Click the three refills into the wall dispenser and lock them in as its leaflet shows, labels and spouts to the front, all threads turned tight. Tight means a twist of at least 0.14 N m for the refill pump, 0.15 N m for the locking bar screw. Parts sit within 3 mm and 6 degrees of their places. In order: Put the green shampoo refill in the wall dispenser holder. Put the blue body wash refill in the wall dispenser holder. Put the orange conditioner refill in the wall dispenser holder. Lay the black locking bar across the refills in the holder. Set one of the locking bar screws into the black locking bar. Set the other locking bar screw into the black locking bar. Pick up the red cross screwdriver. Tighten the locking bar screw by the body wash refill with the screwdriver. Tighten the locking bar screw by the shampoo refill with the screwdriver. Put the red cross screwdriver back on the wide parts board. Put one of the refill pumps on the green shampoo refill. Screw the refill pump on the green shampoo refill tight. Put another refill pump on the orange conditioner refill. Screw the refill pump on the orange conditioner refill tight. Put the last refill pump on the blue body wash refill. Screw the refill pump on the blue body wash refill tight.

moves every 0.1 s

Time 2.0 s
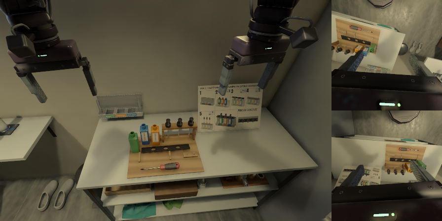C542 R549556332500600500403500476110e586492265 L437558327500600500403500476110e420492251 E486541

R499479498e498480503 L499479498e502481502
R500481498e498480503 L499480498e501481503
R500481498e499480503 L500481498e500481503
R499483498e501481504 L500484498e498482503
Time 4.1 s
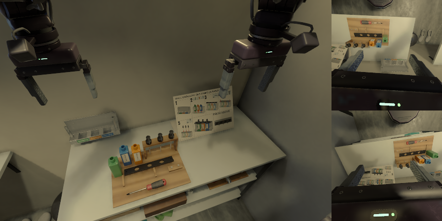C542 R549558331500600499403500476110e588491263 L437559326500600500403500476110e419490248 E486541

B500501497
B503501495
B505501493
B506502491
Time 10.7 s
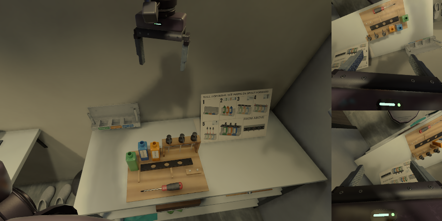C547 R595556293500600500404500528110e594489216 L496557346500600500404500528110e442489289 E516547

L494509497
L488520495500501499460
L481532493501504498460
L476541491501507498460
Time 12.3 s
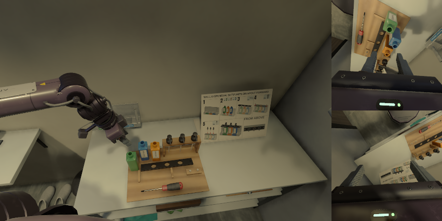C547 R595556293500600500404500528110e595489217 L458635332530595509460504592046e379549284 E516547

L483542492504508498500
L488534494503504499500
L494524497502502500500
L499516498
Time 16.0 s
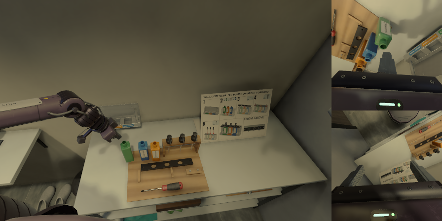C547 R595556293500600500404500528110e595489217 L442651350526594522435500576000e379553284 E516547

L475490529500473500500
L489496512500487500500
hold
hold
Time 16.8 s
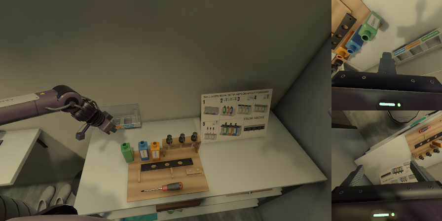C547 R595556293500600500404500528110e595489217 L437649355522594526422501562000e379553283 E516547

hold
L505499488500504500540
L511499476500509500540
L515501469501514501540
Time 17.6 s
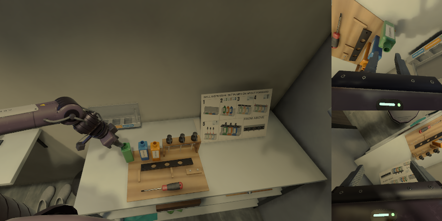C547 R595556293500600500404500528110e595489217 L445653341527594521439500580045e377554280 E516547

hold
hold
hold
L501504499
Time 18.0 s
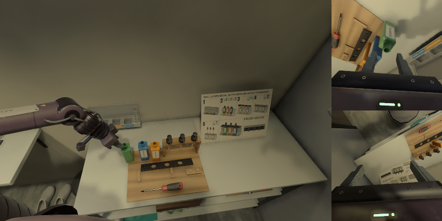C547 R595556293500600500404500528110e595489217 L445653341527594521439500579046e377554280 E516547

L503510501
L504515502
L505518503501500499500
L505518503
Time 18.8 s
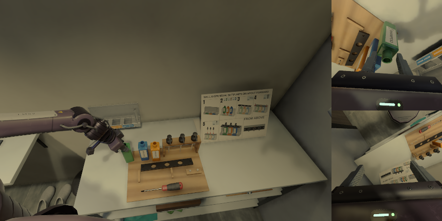C547 R595556293500600500404500528110e595489217 L448666343528594521439500579046e382557288 E516547

L501504500501500500460
hold
L501500499500500500470
hold
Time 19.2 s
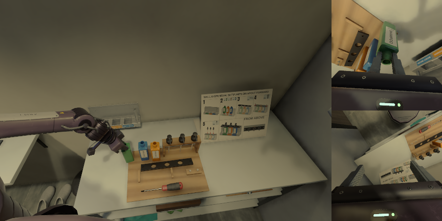C547 R595556293500600500404500528110e595489217 L448667344528594521439500579023e383558289 E516547

L501499499
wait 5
L501499499
hold
hold
L501488500
L498476502500499500500
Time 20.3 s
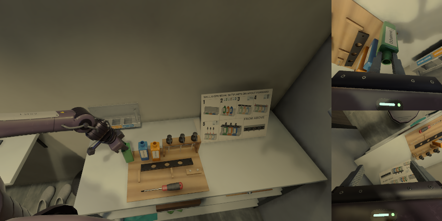C547 R595556293500600500404500528110e595489217 L448666344527594521439500579023e382557288 E516547

L486468514500492500500
L474467526500484500500
L469472533501474500500
L467478534501466500500e501495503
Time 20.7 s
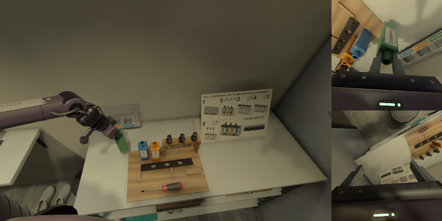C547 R595556293500600500404500528110e595489217 L439653354521594527422500563023e380555285 E516547

L467482533500464500500e504494508
L468483534501464500500
L468485532501463500500
L467486532500463500500
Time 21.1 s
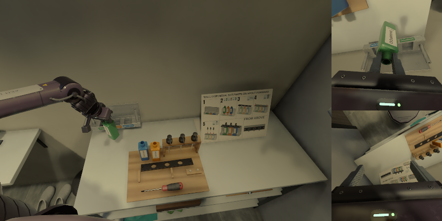C547 R595556293500600500404500528110e595489216 L424646369504594534401500511023e382553288 E516547

L467487532500464500500
L468489532501467501500
L472493531501474501500
L477497528501483500500e520499523
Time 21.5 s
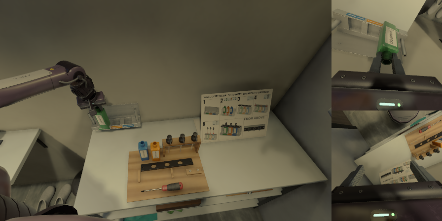C547 R595556293500600500404500528110e595489216 L410642384487594532407500463023e389553298 E516547

L484501520500491500500
L491502512
L497502504
L500499499501500500500
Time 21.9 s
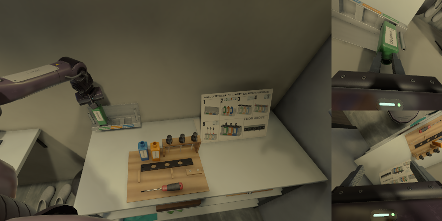C548 R595555293500600500404500528110e595489216 L405644391485594530411500455023e394553302 E516547

hold
R501500498
hold
hold
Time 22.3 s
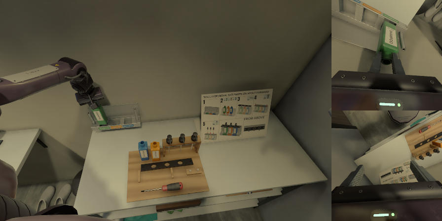C547 R595556293500600500404500528110e595489216 L405644391485594531411500455023e394553303 E516547

L501504499
L501511499
L500516498
L500518497
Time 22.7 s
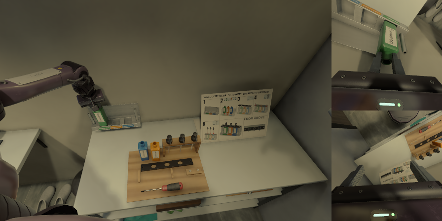C547 R595556293500600500404500528110e595489216 L405648391484594531411500455023e395555303 E516547

L501517499500501500500
L501510499
L501506498
L501504498
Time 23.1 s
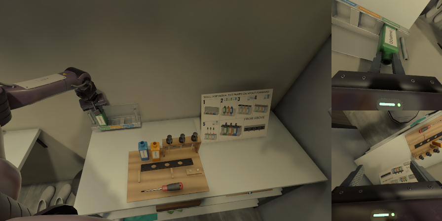C548 R595556293500600500404500528110e595489216 L405654391485594531410500456023e396557304 E516547

L501507498
L500510499
L500512499
L500514499
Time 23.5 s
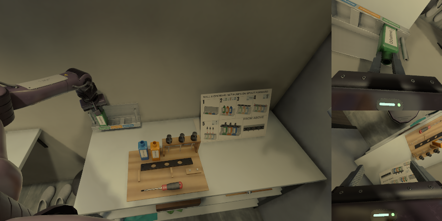C547 R595556294500600500404500528110e594489218 L404655393484594531410499456023e397558307 E516547

hold
hold
L500514499
hold
L500513499
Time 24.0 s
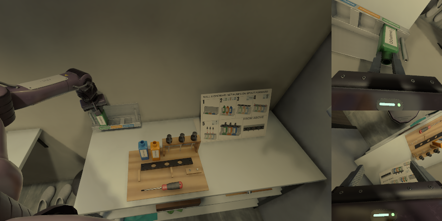C547 R595556294500600500404500528110e594489219 L404655393484594532410500456023e397558307 E516547

L500508499
L500502499
L500499499
L501496499
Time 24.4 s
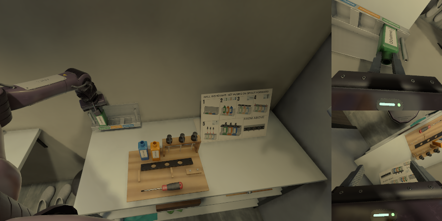C547 R595556294500600500404500528110e595489217 L405654392484594531410500456023e396558305 E516547

hold
hold
hold
L501496500
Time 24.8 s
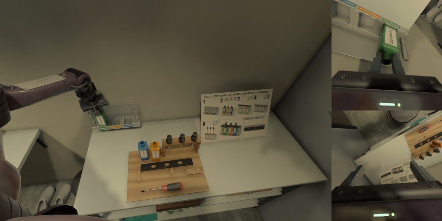C547 R595555293500600500404500528110e595489216 L405654391484594531410500456023e396558304 E516547

hold
hold
L501497500
L501499500500500500523
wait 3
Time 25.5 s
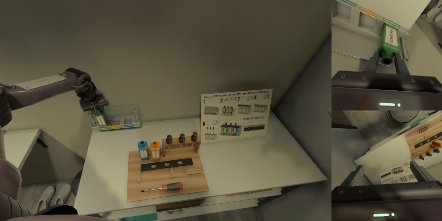C547 R595556293500600500404500528110e595489217 L405654392485594531410500456044e396558305 E516547

hold
hold
hold
hold
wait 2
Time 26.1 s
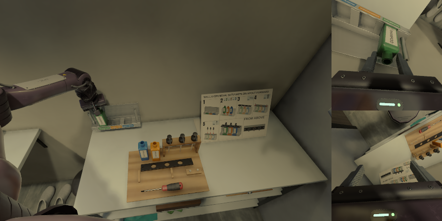C547 R595556293500600500404500528110e595489216 L405654392485594531410500456046e396558304 E516547

L502490495
L504480491e495489497
L510474485
L518474479500501500500
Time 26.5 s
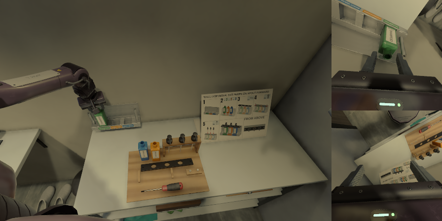C548 R595555293500600500404500528110e595489216 L408646387485594531410500456046e393554301 E516547

L530482472499505500500
L541490466499510500500
L546497462498515500500
L548500462498518500500
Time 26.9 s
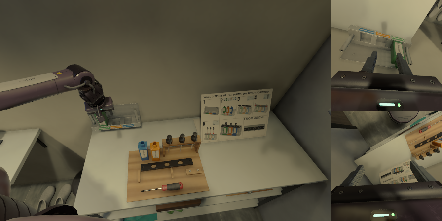C547 R595556293500600500404500528110e595489217 L426643372490594532404499473046e388553296 E516547

L548503462499519499500e497498498
L549505462499519499500
L549505463500519500500
L548507463500519500500
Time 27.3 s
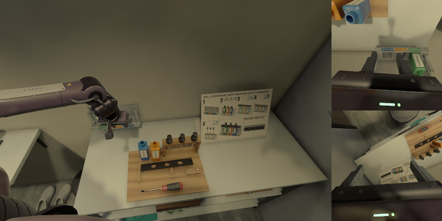C547 R595555293500600500404500528110e595489217 L447645356500594533400499502046e387553296 E516547

L547508465501518499500
L543510468501514499500
L536511474500510500500e515503518
L528511481500506500500
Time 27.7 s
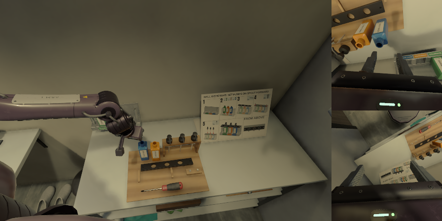C547 R595555293500600500404500528110e595489217 L464650344507594533402500521046e392555301 E516547

L519511489
L510510494
L504505497
hold
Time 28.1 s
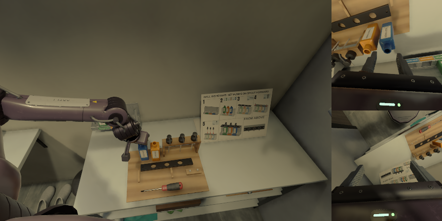C547 R595556293500600500404500528110e594489216 L468653341507594533402500522046e396557305 E516547

L499499499
hold
hold
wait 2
L499500500
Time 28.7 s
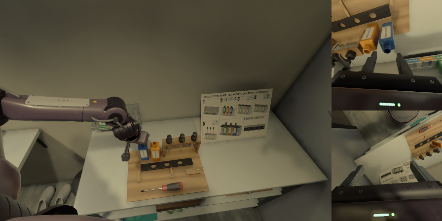C547 R595556293500600500404500528110e594489217 L468653341507594533402500522046e396557305 E516547

hold
hold
hold
L500504500
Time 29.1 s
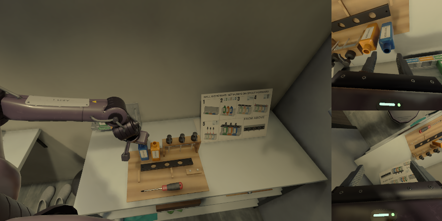C547 R595555293500600500404500528110e594489217 L468653342507594533402500522046e396557305 E516547

L500510503
L500515505501501500500
L501518506
L501518505
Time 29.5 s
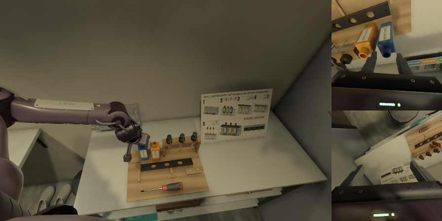C547 R595556293500600500404500528110e594489217 L469661344507594533403500523046e398559306 E516547

L501515504
L501512503
L501509503500500499460
L501507502500500499460e506500504
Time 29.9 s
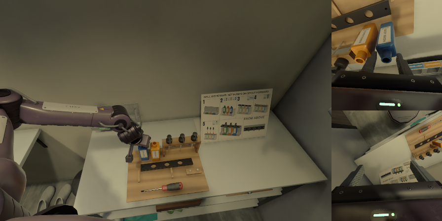C547 R595556293500600500404500528110e594489216 L469666346508594533403500523046e400562307 E516547

L500504500500500500460e505499504
L500501500
L500500499500500500462
hold
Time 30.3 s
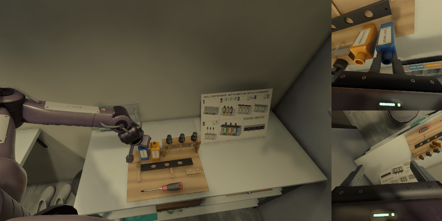C547 R595556293500600500404500528110e594489217 L469667347508594533403500523023e401562308 E516547

hold
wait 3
L500489499
L498477502
L491469514
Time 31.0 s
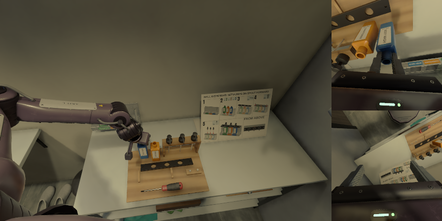C547 R595556293500600500404500528110e594489216 L468661348508594533403500523023e399560306 E516547

L482467526
L476469538501500500500
L472473545
L470477548e500488501
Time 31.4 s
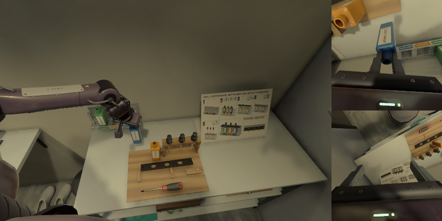C547 R595555293500600500404500528110e595489216 L457649366508594533403500523023e395555303 E516547

L470479549
L472482548
L473486545
L477491538
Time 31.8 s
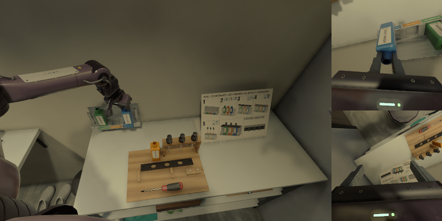C548 R595555293500600500404500528110e594489216 L445642387508594533403500523023e397552305 E516547

L483496530
L489501521
L495503512
L499502504
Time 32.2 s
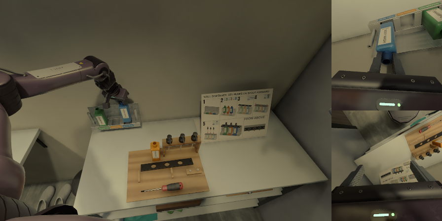C548 R595555293500600500404500528110e594489216 L441643395508594533403500523023e402553309 E516547

L500499500
L500498498
hold
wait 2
L501498498
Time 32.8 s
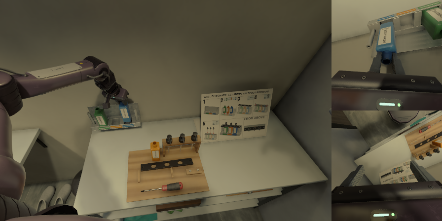C548 R595555293500600500404500528110e594489216 L440644396508594534403500523023e402553309 E516547

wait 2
L501498498
hold
L501498498
L501501498
L501507497
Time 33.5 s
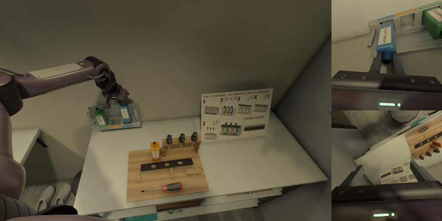C548 R595555293500600500404500528110e594489216 L441644396508594534403500523023e403553309 E516547

L501512497
L501516498
L501516498e509504506
L500511498e508503506
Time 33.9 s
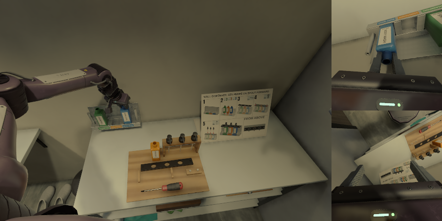C548 R595555293500600500404500528110e595489216 L441652395508594534403500523023e404556310 E516547

L500506498
L501505498
L501504498
L500507498
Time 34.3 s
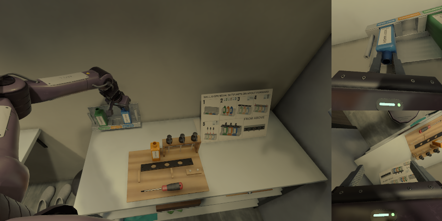C547 R595556293500600500404500528110e595489216 L441654396508594534403500523023e405557311 E516547

L500510498
L500512498499500500500
L500513498
hold
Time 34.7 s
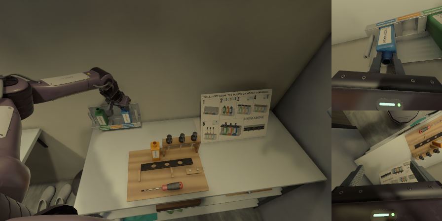C547 R595556294500600500404500528110e595489218 L441655397508594534403500523023e406558313 E516547

hold
L501507497
L501502497
L501498497
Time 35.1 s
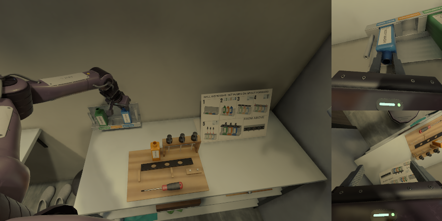C547 R595556294500600500404500528110e595489218 L441654396508594534403500522023e405557312 E516547

L501496497
L501495497
hold
hold
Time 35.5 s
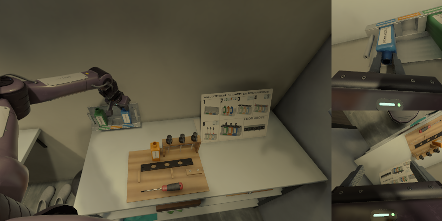C548 R595555293500600500404500528110e595489216 L441654395508594534403500522023e404557310 E516547

hold
L502496498
L502498498499501501523
hold
hold
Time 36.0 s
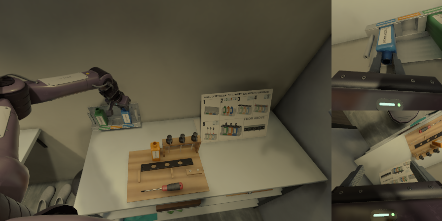C547 R595555293500600500404500528110e595489216 L441654396508594534403500523027e405557311 E516547

L501499497
L499501497
L499501498500500500500
L499500498
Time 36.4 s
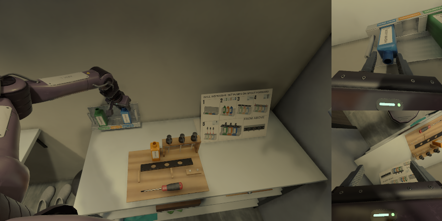C547 R595556293500600500404500528110e594489216 L441654395508594533403500523046e405557311 E516547

L499499498
hold
hold
hold
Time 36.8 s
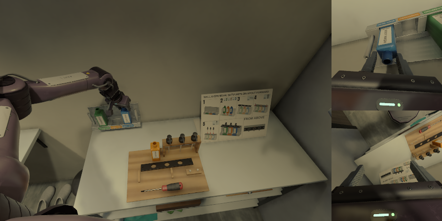C547 R595556293500600500404500528110e595489216 L441654395508594533403500523046e405557311 E516547

L500489495
L499478490
L503473482
L511475473
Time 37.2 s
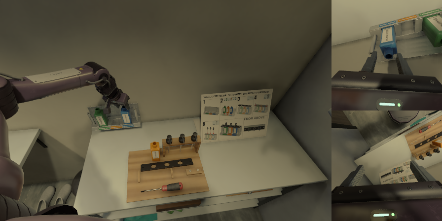C548 R595556293500600500404500528110e595489216 L442646390508594534403500523046e400554307 E516547

L523483463e489492492
L533492455e493494495
L538499452
L540503452
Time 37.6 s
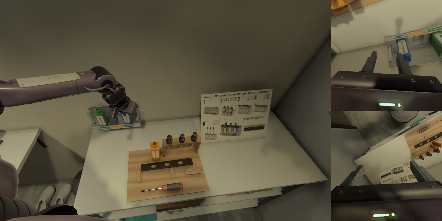C547 R595556293500600500404500528110e595489217 L456643371507594534403500523046e395552304 E516547

L540506452499501500500
L540507453
L539509454e517503515
L537510458
